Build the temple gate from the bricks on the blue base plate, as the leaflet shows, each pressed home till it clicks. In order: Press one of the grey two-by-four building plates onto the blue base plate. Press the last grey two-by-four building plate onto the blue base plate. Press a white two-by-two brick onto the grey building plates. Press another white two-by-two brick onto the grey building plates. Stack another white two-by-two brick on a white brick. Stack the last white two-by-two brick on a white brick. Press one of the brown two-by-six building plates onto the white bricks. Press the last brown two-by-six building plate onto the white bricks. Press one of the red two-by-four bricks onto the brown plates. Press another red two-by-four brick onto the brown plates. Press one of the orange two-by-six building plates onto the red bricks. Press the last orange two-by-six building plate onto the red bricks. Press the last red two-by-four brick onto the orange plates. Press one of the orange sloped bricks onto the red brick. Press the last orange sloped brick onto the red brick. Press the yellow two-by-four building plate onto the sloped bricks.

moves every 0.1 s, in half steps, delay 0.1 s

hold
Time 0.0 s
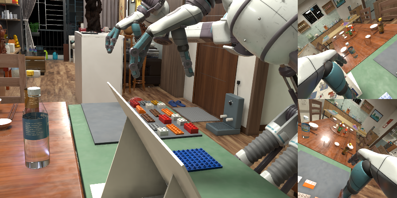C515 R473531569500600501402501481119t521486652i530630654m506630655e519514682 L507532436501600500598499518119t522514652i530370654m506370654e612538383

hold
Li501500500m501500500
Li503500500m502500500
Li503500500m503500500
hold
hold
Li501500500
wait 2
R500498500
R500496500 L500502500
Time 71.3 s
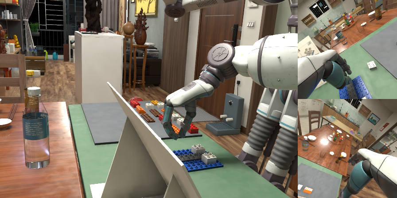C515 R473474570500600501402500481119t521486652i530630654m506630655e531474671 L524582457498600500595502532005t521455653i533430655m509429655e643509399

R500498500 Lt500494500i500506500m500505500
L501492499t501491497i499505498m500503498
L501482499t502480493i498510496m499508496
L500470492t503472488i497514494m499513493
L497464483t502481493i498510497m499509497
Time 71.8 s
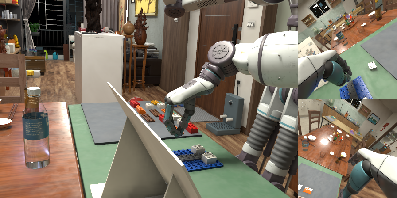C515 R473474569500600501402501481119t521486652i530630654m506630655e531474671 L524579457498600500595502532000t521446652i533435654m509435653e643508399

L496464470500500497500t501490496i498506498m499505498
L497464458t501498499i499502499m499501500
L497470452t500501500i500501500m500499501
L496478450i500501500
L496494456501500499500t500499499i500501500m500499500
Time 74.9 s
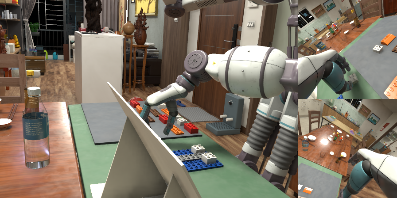C515 R473474570500600501402501481119t521486652i530630654m506630655e531474671 L509588480499600500600501507036t521470653i534414655m509414655e627522411

L497514500
L497524500
L499528499
L500526500
L500520500
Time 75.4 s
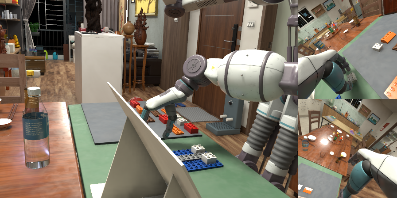C515 R473474570500600501402501481119t521486652i530630654m506630655e531474671 L509592480499600500600501507036t521470653i534414655m509414655e628524412

L500512500
L500508500
hold
hold
hold
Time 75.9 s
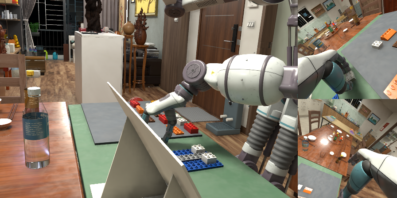C515 R473474570500600501402501481119t521486652i530630654m506630655e531474671 L509596480499600500600501507036t521470653i534414655m509414655e628525413

Lt500498500i500503500m500502500
Lt500495500i500506500m500505500
Li500506500m500505500
Lt500496500i500506500m500505500
Lt500496499i500504499m500503499
Lt501484496i499508497m500507497
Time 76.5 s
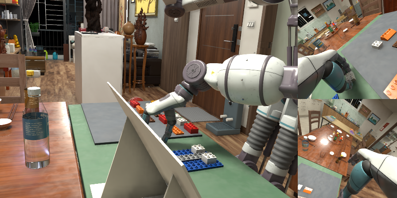C515 R473474570500600501402501481119t521486652i530630654m506630655e531474671 L509596480499600500600501507029t521468653i534419655m509418655e628525413

Lt503473492i498513496m499512495
Lt504470490i498514495m499513494
L500498500t504470490i498515495m499514494
L500486500
L500472500
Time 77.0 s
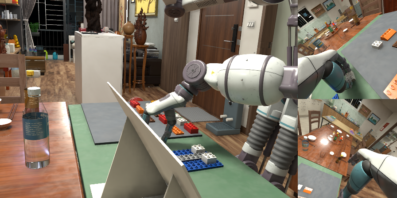C515 R473474570500600501402501481119t521486652i530630654m506630655e531474671 L509596480499600500600501507025t521465653i534421654m509420654e628525413

L500456500t506474492i496522494m500502501
L503448497e494476480
L511448483500496500500i495525492
L523460463500492500500t501492497i499506498m500506498
L540476438500486500500t502489496i499508497m500508497
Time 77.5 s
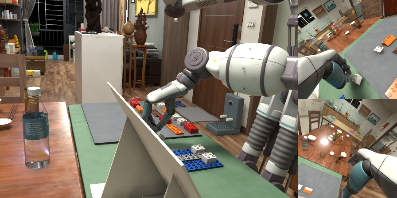C515 R473474570500600501402501481119t521486652i530630654m506630655e531474671 L510585478498600500600502508000t523443647i533432652m508431651e628520409

L541486437500486500500t499514506i501495503m501495504
L526496461t499510506i501498503m501497505
Lt499507505i501500502m501499503
Lt500498501i500504500m500504500
Lt500495500i500506500m500505500
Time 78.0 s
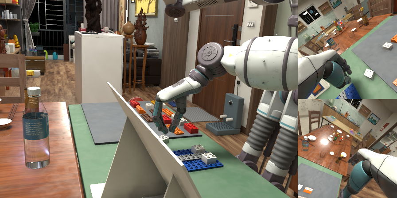C515 R473474569500600501402500481119t521486652i530630654m506630655e531474671 L517582467498600500599502516003t521453653i534430655m509431655e636514403

Lt501490497i499505498m499505498
Lt502479492i498510496m499510495
L500500503500498500500t502479491i497509496
L500498514500492500500t501493496i499500499m500500498
L498498527500482500500t500514501i500490500m500485501
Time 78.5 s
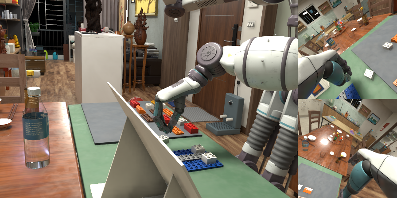C515 R473474569500600501402500481119t521486652i530630654m506630655e531474671 L517582468498600499599502516000t522446652i533435654m509436653e636514403

L497500537500472500500t500524502i502476502m501477502
L495500541500464500500i502482502m500482502
L495500541500462500500t500514501i500490500
L495502541499462501500t500505500i499498499
L495506541497462500500
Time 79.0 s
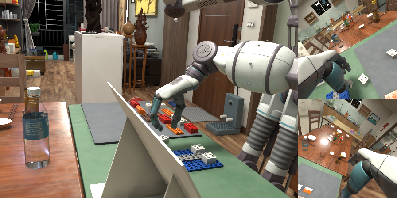C515 R473474570500600501402501481119t521486652i530630654m506630655e531474671 L516581476498600500591501540034t521468653i534415655m509414655e632527414

L496514538499462499500e466554568
L497522531499464499500e471546562
L498528521497470500500e481538552
L500528511497482500500
L500520503
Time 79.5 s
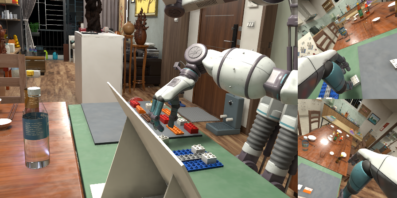C515 R473474570500600501402501481119t521486652i530630654m506630655e531474671 L515586485499600499574502567036t522470653i534414655m509414655e626540430

L500510500500500500500
hold
hold
hold
L499508501
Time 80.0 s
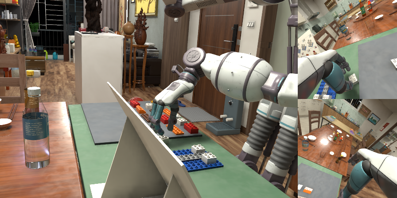C515 R473474570500600501402501481119t521486652i530630654m506630655e531474671 L515588485499600499572502569036t522470653i534414655m509414655e626541432

L499516501
L500524503
L500528500
L500526500
L500520500
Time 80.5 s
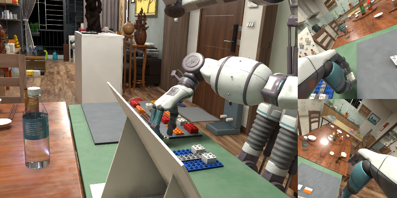C515 R473474570500600501402501481119t521486652i530630654m506630655e531474671 L515594485499600499573502569036t522470653i534414655m509414655e626542433

L500514500
L500508500
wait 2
Lt500497500i500502500m500502500
Lt500494500i500505500m500506500
hold
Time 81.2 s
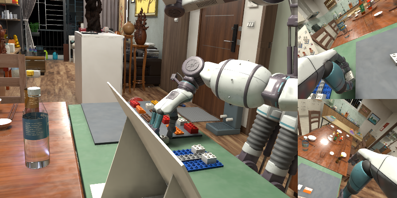C515 R473474570500600501402501481119t521486652i530630654m506630655e531474671 L515596486499600499572502569035t522470653i534414655m509414655e627543434

Lt500495500i500505500m500506500
Lt500495499i500502500m500503499
Lt501483495i499507498m499508496
L500502500t502472491i498512496m499513494
Lt503470490i498514496m499514494
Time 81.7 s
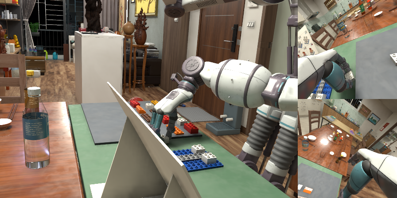C515 R473474570500600501402501481119t521486652i530630654m506630655e531474671 L515596486499600499572502569027t522465653i534418655m509419655e627543434

L500498500t503470490i498515496m499515494
L500488500
L500472500e492492491
L500454500e489488489
L501444496e490486484
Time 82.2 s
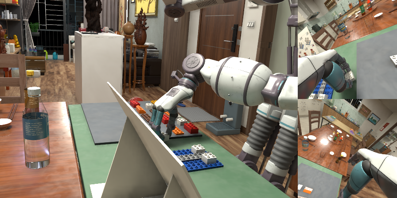C515 R473474570500600501402501481119t521486652i530630654m506630655e531474671 L515592486498600499572502569026t522465653i533419655m508419654e627542433

L510448476500504500500
L520462452499512499500
L532478427500520497500
L539486405501524499500e567422403
L546494396501528499500e578402394
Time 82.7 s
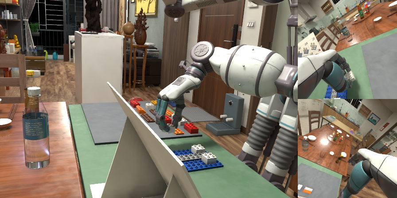C515 R473474570500600501402501481119t521486652i530630654m506630655e531474671 L519582474499600498579502561026t522465653i533419655m508419654e631534422

L546498393500530500500e580390399
L543502398500528500500e576388411
L540508404503526500500e566392427
L533518420503520500500e551412447
L526530438501514499500e534438466
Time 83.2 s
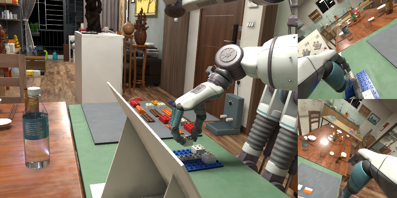C515 R473474570500600501402500481119t521486652i530630654m506630655e531474671 L531582449499600499591501540026t522465653i533419655m508419654e650508399

L513538465500508500500
L506542486
L503538500
L499522499
L499508499
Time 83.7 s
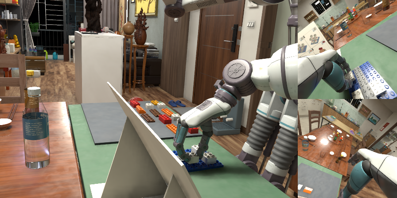C515 R473475570500600501402501481119t521486652i530630654m506630655e531474671 L533592442499600499593501536026t522465653i533419655m508419654e654503396

hold
hold
hold
L500500503504504501500
L500502506507506501500
L499502504507504501500
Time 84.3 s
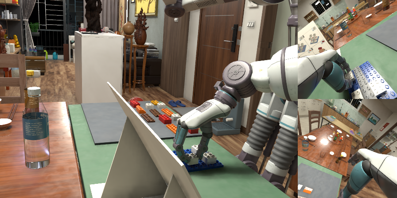C515 R473474570500600501402501481119t521486652i530630654m506630655e531474671 L533592443499600500594501535026t522465653i533419655m508419654e655503396

L499504501
L499504499
L501504499
L500504500
L500506500t502470489i499515495
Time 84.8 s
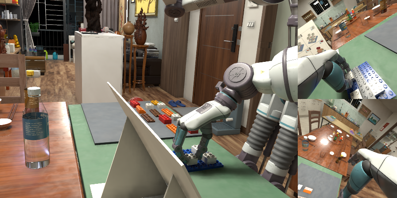C515 R473474570500600501402501481119t521486652i530630654m506630655e531474671 L533593443498600503594501533025t522465653i533419655m508419654e655502396

L500510500
L500514500
L501516501
L501520501
L501524501
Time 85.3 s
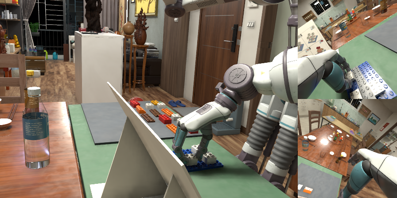C515 R473474570500600501402501481119t521486652i530630654m506630655e531474671 L533594443497600503594501534025t521465653i534419654m508419654e655503396

L501526501
hold
hold
L503518500
L503510500
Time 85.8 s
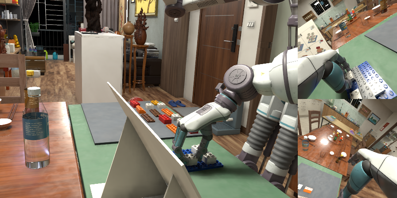C515 R473475570500600501402501481119t521486652i530630654m506630655e531474671 L533594443497600503594501534025t521465653i534420654m508420654e655503396

L501508501
hold
hold
hold
L501502501
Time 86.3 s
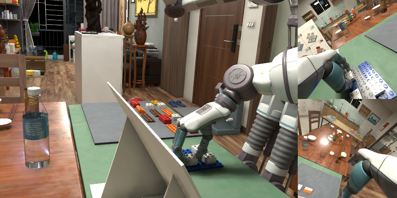C515 R473474570500600501402501481119t521486652i530630654m506630655e531474671 L533594443498600503594501534025t521465653i534419654m508419654e655503396

L501496501499500499500
L499496501493498496500
L497498503487494496500
L499500504
hold
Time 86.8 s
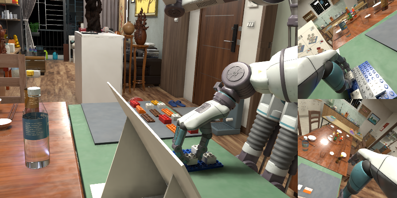C515 R473474569500600501402500481119t521486652i530630654m506630655e531474671 L533593443499600499594501535025t521465653i534419654m508419654e654505397

L500500500499500499500
hold
hold
L500502500
L500504500499498501500
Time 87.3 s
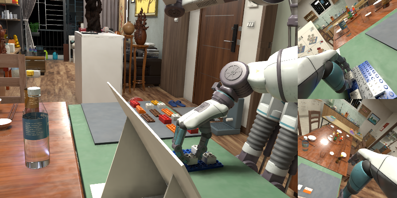C515 R473474570500600501402500481119t521486652i530630654m506630655e531474671 L533593443500600497593501536025t521465653i534419654m508419654e653506398

L501506499
L501508499
L500510500
L501512501
L501516501t504470490i498513496
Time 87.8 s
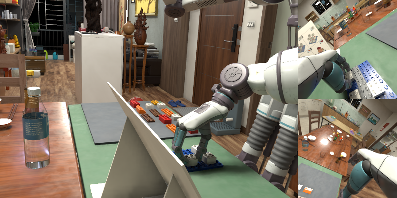C515 R473474570500600501402500481119t521486652i530630654m506630655e531474671 L533594443500600496593502537025t520465653i534419654m508419654e653507398

L501520501
L501520501
L501518501
L501520501
hold
L503512500
L501506501
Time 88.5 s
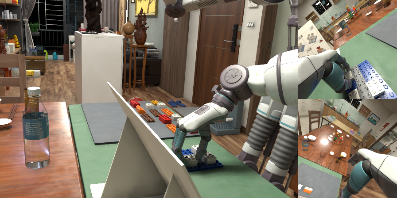C515 R473474570500600501402501481119t521486652i530630654m506630655e531474671 L533595443499600496593502537025t520465653i534420654m508419654e654508399

L500504500
hold
hold
hold
L501504501t503477493i498510497m500511496
